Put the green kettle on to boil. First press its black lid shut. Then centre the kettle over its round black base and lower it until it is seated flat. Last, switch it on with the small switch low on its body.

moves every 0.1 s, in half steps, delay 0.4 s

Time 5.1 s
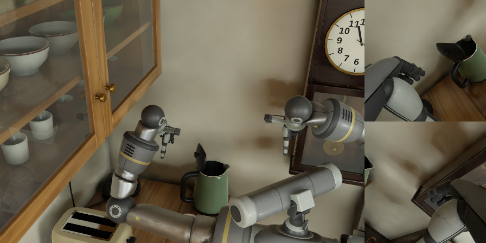C530 R584668514500600500526500596080t513490603i518589604m503590605r489590602l476588586e650656486 L488691540500600500473500404081t513510603i518411604m503411605r489410602l476412586e453713488

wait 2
R499498498 L501502502
R499492496e498492494 Le499498496
R498482494502500499500e498486488 L501502502e496496491
R499474492e496480484 Le494492485
R500470494e496478484 L500504500e495490482
R499468498500500500500e496476484 Le494488479
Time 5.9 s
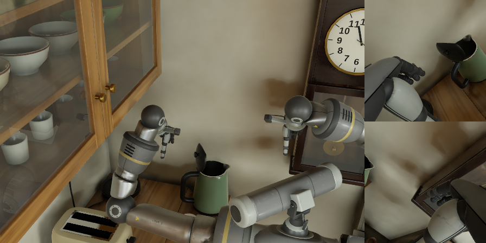C530 R583668514500600500526500596080t513490603i518589604m503590605r489590602l476588586e650655486 L488691540500600500474500404081t513510603i518411604m503411605r489410602l476412586e453713488

R498466501e494472483 Le493486477
R500462500e495470481 Le495484474
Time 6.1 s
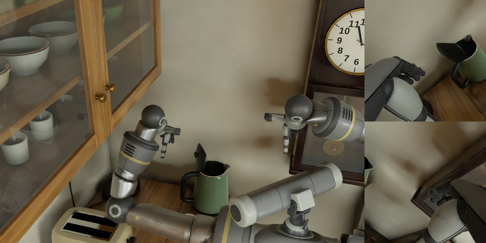C530 R583665513500600501526499596080t513490603i518589604m503590605r489590602l476588586e650653484 L488691540500600500473500404081t513510603i518411604m503411605r489410602l476412586e453712486

R500462500e495470481 L500502500e495482474
R501464504e495472481 L500502500e495482474
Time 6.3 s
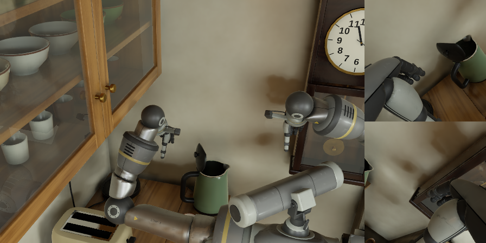C530 R583662513500600501526499596080t513490603i518589604m503590605r489590602l476588586e649650482 L488691540500600500474500404081t513510603i518411604m503411605r489410602l476412586e452711484

R502466506e493474481 Le495482476
R502468506e494476483 Le497484480
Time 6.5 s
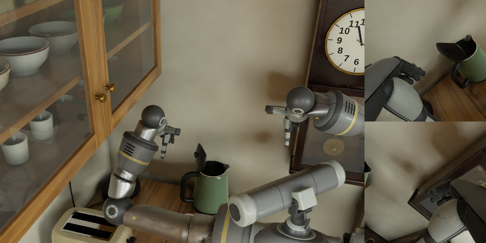C530 R583658512500600501526499596080t513490603i518589604m503590605r489590602l476588586e648647480 L488691540500600500474500404081t513510603i518411604m503411605r489410602l476412586e451709481

R500472504e495478487 L500498500e498486484
R500480504500500500500e496482491 L499496498e499488487
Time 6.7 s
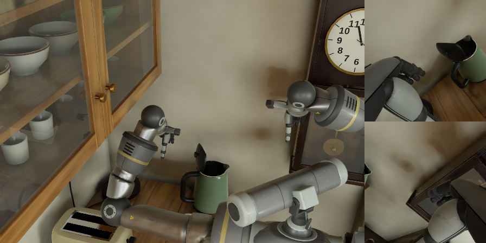C530 R583653512500600501526499596080t513490603i518589604m503590605r489590602l476588586e648644478 L488691540500600500474500404081t513510603i518411604m503411605r489410602l476412586e451707478

R501488504e498490494 L499498498e501492491
R503496507498500501500 Le501496497
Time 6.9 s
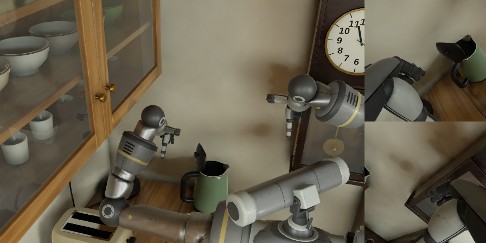C530 R583650513500600501526499596080t513490603i518589604m503590605r489590602l476588586e647641476 L488691540500600500474500404081t513510603i518411604m503411605r489410602l476412586e450705476

R503500507
R501500502
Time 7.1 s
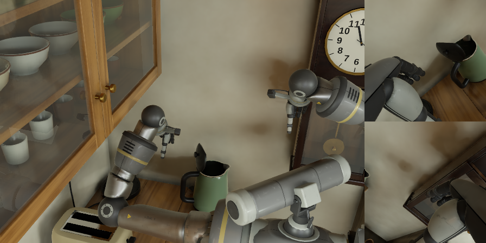C530 R583647513500600501526499596080t513490603i518589604m503590605r489590602l476588586e646639475 L488691540500600500474500404081t513510603i518411604m503411605r489410602l476412586e450704474

hold
hold
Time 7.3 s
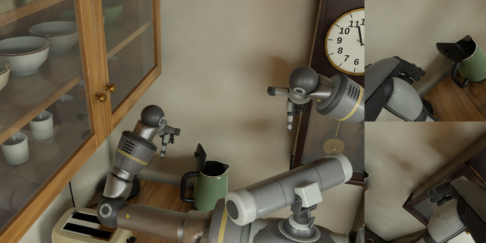C530 R583646514500600500526499596080t513490603i518589604m503590605r489590602l476588586e646638475 L488691540500600500473500404081t513510603i518411604m503411605r489410602l476412586e450704474

hold
L505508518506506498500t500497501i500503501m500503500r500504500l500502501
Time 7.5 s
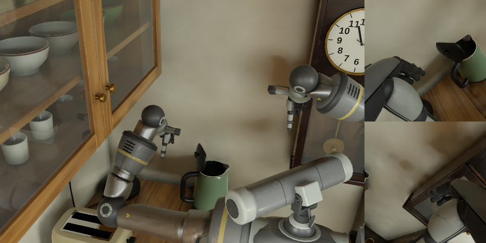C530 R584646515500600500526500597080t513490603i518589604m503590605r489590602l476588586e647639475 L488691540500600500474500404081t513510603i518411604m503411605r489410602l476412586e450704474

L509520535512514493500t500494501i500507501m500507500r500507500l500505503
L515536556520522490500t500490501i500510501m500510500r500510500l500507504
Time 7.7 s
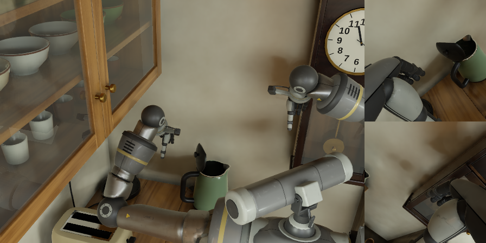C530 R584646514500600500526500597080t513490603i518589604m503590605r489590602l476588586e647638475 L488691540500600500474500404081t513510603i518411604m503411605r489410602l476412586e450704474

L521548571525528488500t500489500i500510500m500511500r500510500l500507503
L522556579527528487500t500489500i500510500m500511500r500510500l500508503e514554508
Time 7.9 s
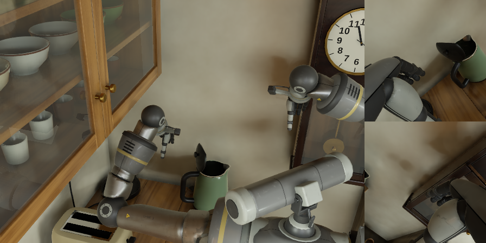C530 R584646515500600500526500597080t513490603i518589604m503590605r489590602l476588586e647638475 L488691541500600500473500404081t513510603i518411604m503411605r489410602l476412586e450704474

L522562579527528487500t500490500i500510500m500511500r500510500l500508502e516552509
L520566569522522490500t500494500i500503500m500502500l500507501
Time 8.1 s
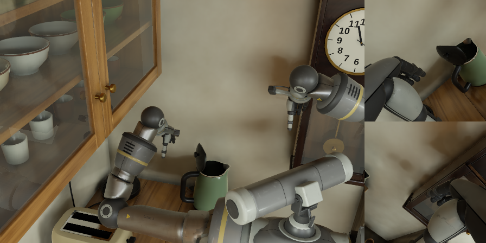C530 R584646514500600500526500597080t513490603i518589604m503590605r489590602l476588586e647638475 L489694545503600506467507406077t513506604i518417606m503415605r490415602l476415588e451709475

L515562556517514494500t501482498i500509499m500505499r500505500l500506501
L510548539509510496500t500498500i500501500m500502500r500501500
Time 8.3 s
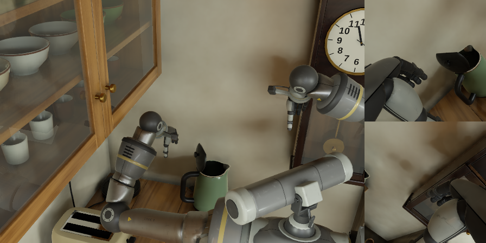C530 R584646514500600500526500597080t513490603i518589604m503590605r489590602l476588586e646639475 L492699554509598515457517411063t513499605i518423605m503422605r490422602l477421590e453714476

L507532525506506498500t500495500i500504500m500503500r500502500
L504516511t499506500i500499500r500501500
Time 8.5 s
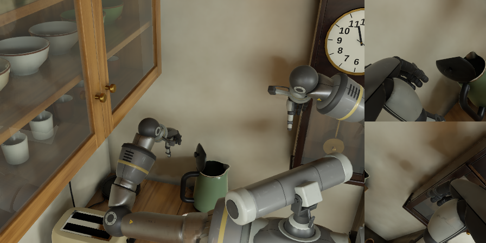C530 R584646515500600500526500597080t513490603i518589604m503590605r489590602l476588586e646639475 L494707563515596523450527418051t513493605i518429606m503429605r490428602l477426591e455720477

L501506502m500501500
hold
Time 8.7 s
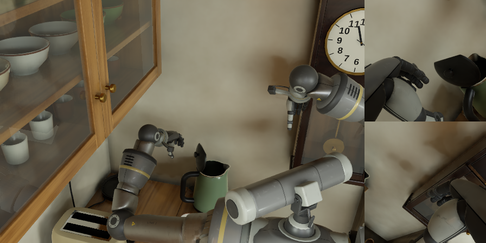C530 R583646514500600500526500597080t513490603i518589604m503590605r489590602l476588586e646639475 L496713568518595527447533422040t513484604i518433605m503430605r490431602l477429592e456723478

Lt500501500
L503500501t500498500i500502500m500501500r500502500l500501500
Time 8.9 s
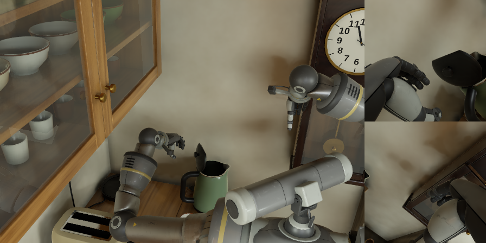C530 R584646514500600500526500597080t513490603i518589604m503590605r489590602l476588586e646639475 L497716571520594528445534423040t513485604i518433605m503431605r490431602l477430592e457724479

L517506504t500495500i500505500m500505500r500505500l500504500
L533512509r500505500
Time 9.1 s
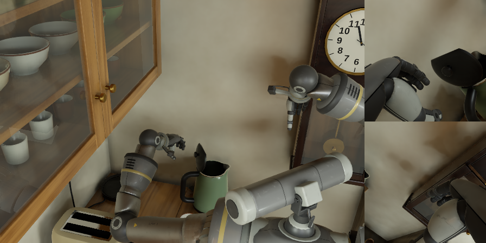C530 R584646514500600500526500597080t513490603i518589604m503590605r489590602l476588586e646639475 L497716571519594528446534423044t512488604i518433605m503432605r490432602l477430592e457725478

L547518512t500496500i500505500m500505500r500505500l500504500
L554520514t500496500i500505500m500505500r500505500l500504500
